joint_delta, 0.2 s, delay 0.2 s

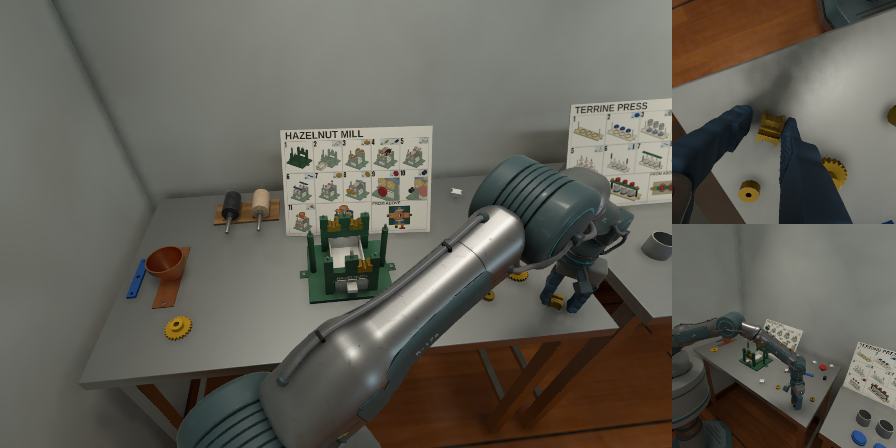R joints 62 63 61 1 55 -27, 371 -626 12, 0 1 -100, 57 82 1, 40. Torso joints 192. Base. Camera -79 -86 713, 74 -6 -67, -10 -100 -2

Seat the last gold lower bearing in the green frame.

R501498505501492499460 B500500500
